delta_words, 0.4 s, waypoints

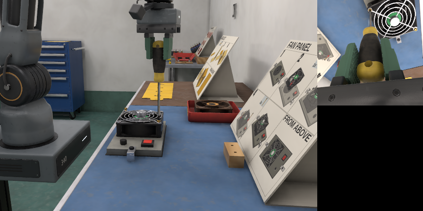R 1 55 723, 0 100 1, -96 0 28, 31. Base. Camera 288, 0 25 97, 100 -1 0

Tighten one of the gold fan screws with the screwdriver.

R right 1 down 1 cw 22 close 10 B500500500
